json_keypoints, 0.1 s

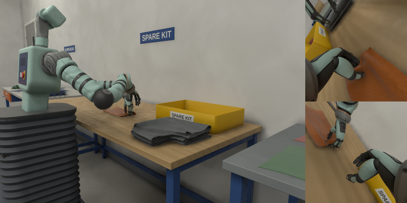R 490 -244 107, 13 5 -99, 92 37 14, 37, tips 13 14 104, 17 64 105, 3 64 105. L 543 -80 15, 0 18 -98, 0 98 18, 24, tips 12 -18 105, 18 -55 106, 3 -55 105. Base. Camera -288 -1369 349, 63 76 -16, 77 -63 0
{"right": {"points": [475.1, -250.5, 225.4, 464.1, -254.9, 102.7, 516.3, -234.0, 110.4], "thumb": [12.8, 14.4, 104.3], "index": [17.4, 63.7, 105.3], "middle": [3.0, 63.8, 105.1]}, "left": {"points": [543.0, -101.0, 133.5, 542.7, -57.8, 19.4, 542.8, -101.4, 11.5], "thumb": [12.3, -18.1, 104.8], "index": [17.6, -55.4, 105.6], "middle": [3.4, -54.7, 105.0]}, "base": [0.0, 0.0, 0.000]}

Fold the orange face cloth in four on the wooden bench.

{"right": {"points": [475.1, -250.6, 225.4, 464.0, -255.0, 102.6, 516.5, -234.0, 110.4], "thumb": [12.8, 14.5, 104.3], "index": [17.3, 63.6, 105.3], "middle": [3.2, 64.5, 105.0]}, "left": {"points": [543.6, -105.1, 132.0, 542.9, -63.9, 18.0, 543.0, -97.5, 11.0], "thumb": [12.3, -24.1, 104.8], "index": [17.6, -49.4, 105.6], "middle": [3.4, -50.7, 106.0]}, "base": [0.0, 0.1, 0.000]}
